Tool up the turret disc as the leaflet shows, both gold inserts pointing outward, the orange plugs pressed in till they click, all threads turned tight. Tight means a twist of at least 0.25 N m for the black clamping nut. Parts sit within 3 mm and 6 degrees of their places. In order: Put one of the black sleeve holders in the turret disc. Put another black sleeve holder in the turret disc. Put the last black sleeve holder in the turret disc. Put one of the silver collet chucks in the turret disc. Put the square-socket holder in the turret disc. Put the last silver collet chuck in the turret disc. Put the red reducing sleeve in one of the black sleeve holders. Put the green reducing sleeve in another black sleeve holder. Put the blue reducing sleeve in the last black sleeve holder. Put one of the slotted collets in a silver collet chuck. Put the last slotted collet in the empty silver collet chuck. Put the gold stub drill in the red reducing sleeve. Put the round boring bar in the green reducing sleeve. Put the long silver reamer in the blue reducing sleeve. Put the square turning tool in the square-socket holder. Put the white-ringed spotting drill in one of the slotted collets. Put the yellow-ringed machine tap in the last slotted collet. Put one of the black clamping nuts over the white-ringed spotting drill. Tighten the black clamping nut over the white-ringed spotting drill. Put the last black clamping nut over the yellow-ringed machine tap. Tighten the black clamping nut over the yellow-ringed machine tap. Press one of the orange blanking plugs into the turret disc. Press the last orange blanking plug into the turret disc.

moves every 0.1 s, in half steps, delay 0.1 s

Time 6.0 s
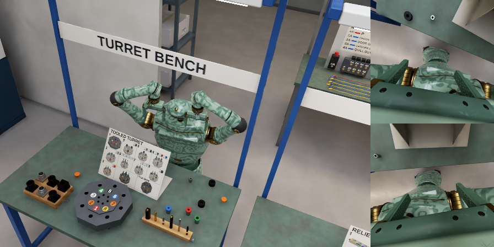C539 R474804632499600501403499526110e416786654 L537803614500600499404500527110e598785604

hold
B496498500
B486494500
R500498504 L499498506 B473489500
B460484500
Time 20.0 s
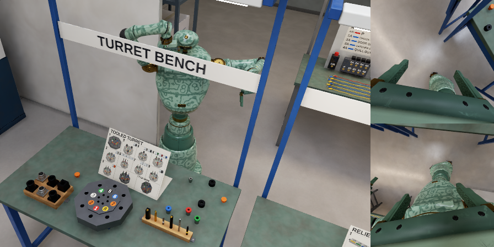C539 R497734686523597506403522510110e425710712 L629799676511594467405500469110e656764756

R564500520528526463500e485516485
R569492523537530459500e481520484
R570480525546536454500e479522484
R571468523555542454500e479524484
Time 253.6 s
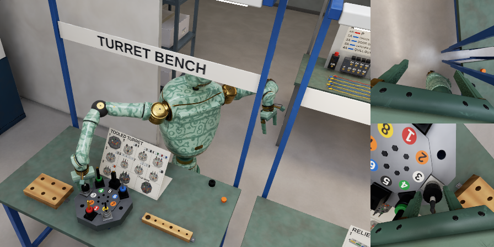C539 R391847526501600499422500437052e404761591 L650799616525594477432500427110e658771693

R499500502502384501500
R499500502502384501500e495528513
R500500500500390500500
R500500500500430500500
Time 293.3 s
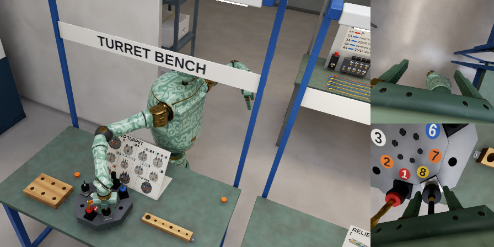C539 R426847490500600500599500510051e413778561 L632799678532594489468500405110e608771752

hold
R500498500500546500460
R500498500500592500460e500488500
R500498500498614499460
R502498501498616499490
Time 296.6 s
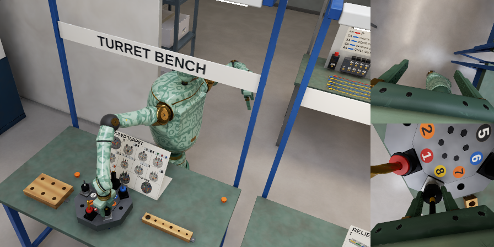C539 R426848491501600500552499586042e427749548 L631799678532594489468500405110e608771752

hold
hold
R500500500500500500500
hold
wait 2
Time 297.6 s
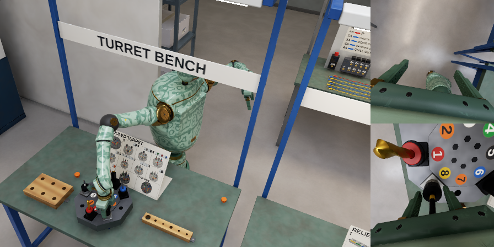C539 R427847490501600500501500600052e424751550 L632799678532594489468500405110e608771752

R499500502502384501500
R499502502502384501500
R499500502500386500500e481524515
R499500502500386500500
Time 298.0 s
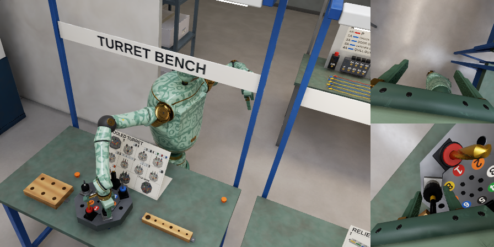C539 R426847490501600500427501568052e421755553 L632799678532594489468500405110e608771752

R500500500500384500500
R500500500502384501500
R500500500502384501500
R499500502502384501500e487526511
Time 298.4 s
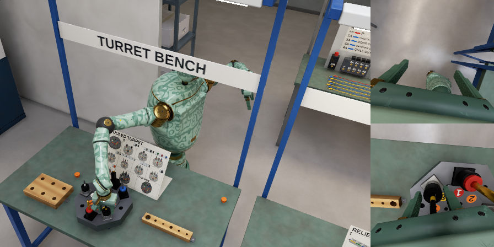C539 R426847490501600500400501490052e418760555 L632799678532594489468500405110e608771752

R499500502500386500500
R499500502500386500500
R500500500500386500500
R500500500502386501500e493528505
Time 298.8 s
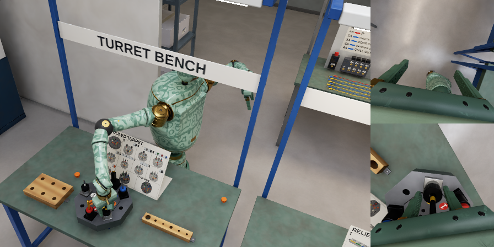C539 R426847490501600500440500420052e416764557 L632799678532594489468500405110e608771752

R500500500502384501500
R499500502500386500500
R499500502500384500500
R502500501500392500500e495526504
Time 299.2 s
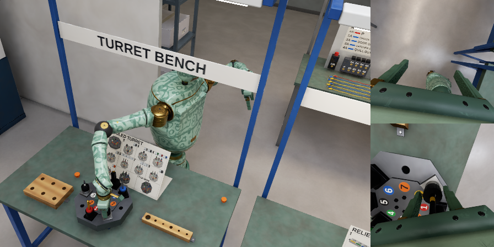C539 R426847490501600500519500402052e414769559 L632799678532594489468500405110e608771752

R500500500500430500500
R500500500500474500500
hold
hold
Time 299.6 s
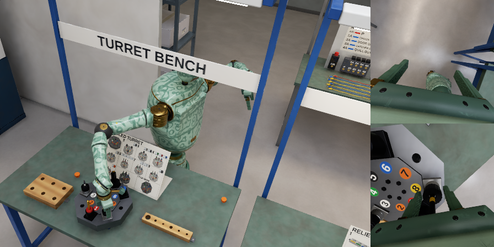C539 R426847490501600500549500413052e414772559 L632799678532594489468500405110e608771752

R500500500500548500460
R500500500500592500460
R500498500500612500460e505478496
R500498500499614502490
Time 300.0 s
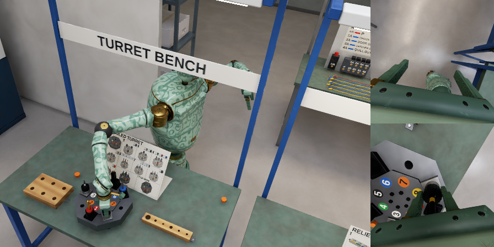C539 R426847490501600500499500400042e415768558 L632799678532594489468500405110e608771752

R499498502497614501490
R499498502498614499490
R499498502498614499500e505480494
R499498502500616500500
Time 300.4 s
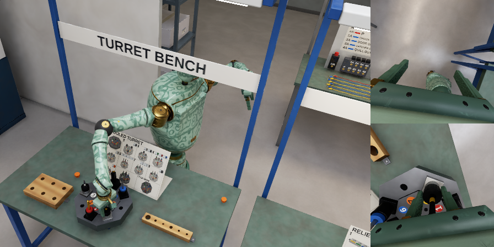C539 R426847490501600500425500434042e416763557 L632799678532594489468500405110e608771752

R499498502500614500500
R501496503500614500500
R501496503499614502500e509482491
R501496503500614500500
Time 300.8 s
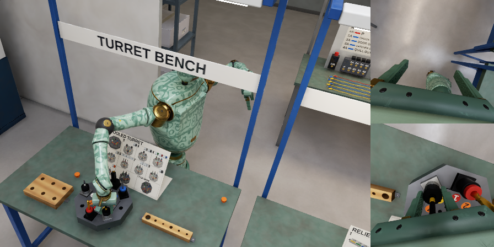C539 R426848490500600500400500510042e418759555 L632799678532594489468500405110e608771752

R502496501498614499500
R502496501498614499500
R504496502498614499500
R504496502498608499500
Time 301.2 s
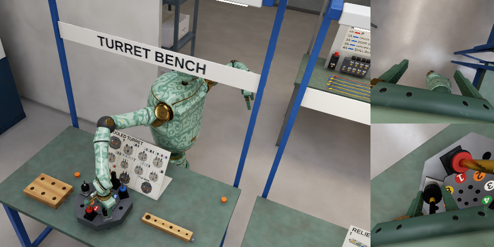C539 R426848490500600500440500580042e421754552 L631799678532594489468500405110e608771752

R504496500498568499500
hold
hold
hold
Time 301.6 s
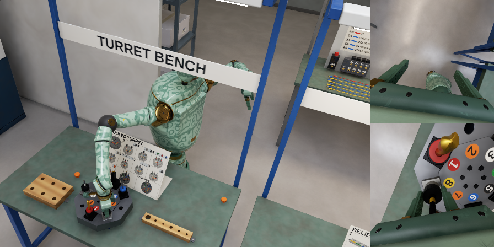C539 R426848490500600500466500594042e423752551 L631799678532594489468500405110e608771752

R503496499499522497500e499500502
R504494500499546497500
R504494500498556499500
R503494499500556500500
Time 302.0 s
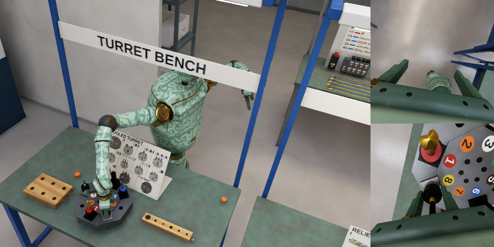C539 R426848490501600500491500600041e424751551 L631799678532594489468500405110e608771752

R501496498498554499500
R503496499498552499500
R503496499498536499500
hold
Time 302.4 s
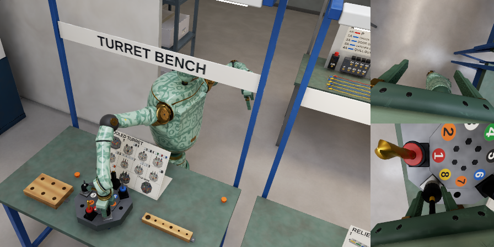C539 R426848490501600500524500597042e425750549 L632799678532594489468500405110e608771752

hold
hold
R500496500500502500514
hold
hold
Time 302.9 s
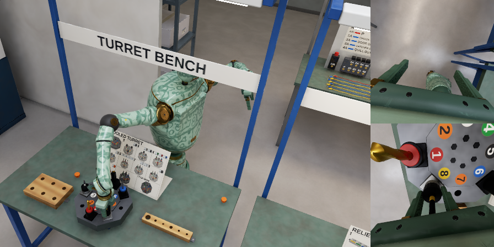C539 R426848490501600500525500597054e425750549 L632799678532594489468500405110e608771752

R500498500
hold
hold
hold
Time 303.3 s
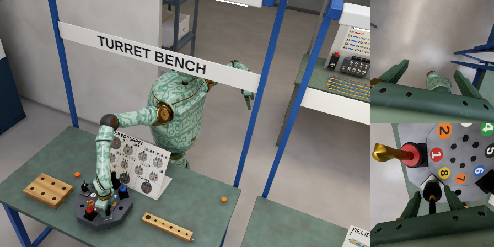C539 R426847490501600500525500597056e425749549 L632799678532594489468500405110e608771752

Re489510508
R499500502e478522516
Re475530518
R499502502500502500500e476534517
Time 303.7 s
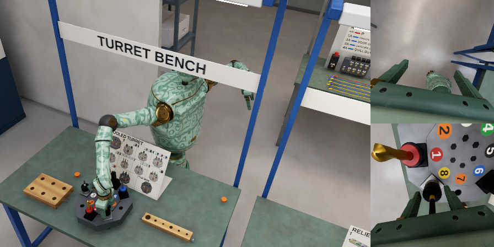C539 R426847490501600500525500597056e422753552 L632799678532594489468500405110e608771752

Re476534519
Re477536518
R499500502e479538518
Re481540519
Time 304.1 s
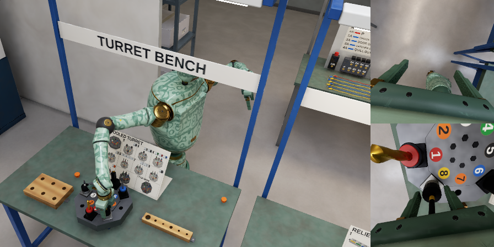C539 R426847490501600500526500597056e417761556 L632799678532594489468500405110e608771752

R499502502e484542519
Re485546515
Re488546514
R500502500e491550513
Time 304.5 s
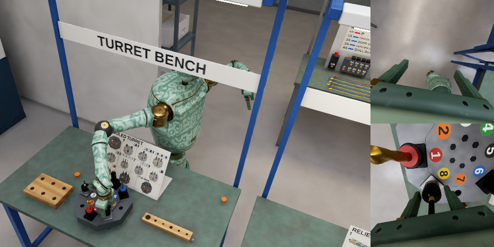C539 R426847490501600500526500597056e414770559 L632799678532594489468500405110e608771752

Re494550512
R502500501e495550509
Re500542509
hold
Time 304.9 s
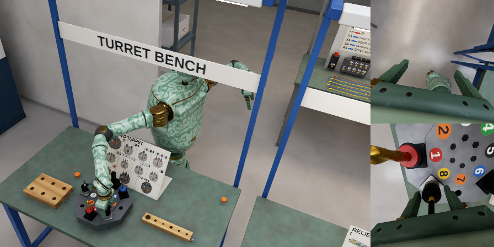C539 R426847490501600500526500597056e413780561 L632799678532594489468500405110e608771752

hold
hold
R500470500
R500440500
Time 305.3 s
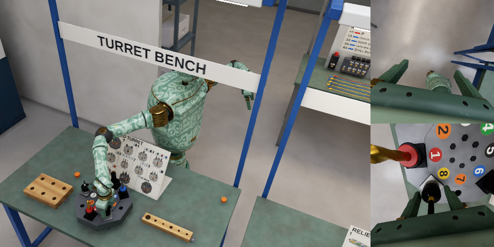C539 R427845490501600500525500597056e413780562 L632799678532594489468500405110e608771752

R500412500e496474503
R504402502500498500500e497470501
R528412508500484500500e498470499
R554436517502470501500e500478500
